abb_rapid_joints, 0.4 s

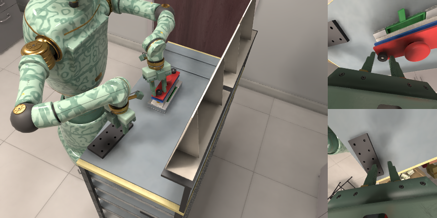R joints 106 60 -83 107 -128 123 -70, 484 -309 128, 0 0 -100, 97 -26 0, 30. L joints 102 5 -82 85 113 -106 77, 526 -66 121, 21 -16 -97, 59 81 -1, 41. Torso joints 252. Base. Camera 845 -808 984, -23 59 -77, 91 41 4
T_ROB_R: MoveAbsJ [105.6,60.3,-83.0,107.2,-127.7,123.4,-70.2], vmax, fine, tool0;
T_ROB_R: g_MoveTo 30.3;
T_ROB_L: MoveAbsJ [102.4,5.4,-81.7,85.4,113.4,-105.6,76.8], vmax, fine, tool0;
T_ROB_L: g_MoveTo 40.6;
Set_torso [252.4];
Set_base [0.0,0.0,0.0];

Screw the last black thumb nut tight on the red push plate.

T_ROB_L: MoveAbsJ [105.8,-1.6,-84.3,69.8,129.3,-115.4,73.2], vmax, fine, tool0;
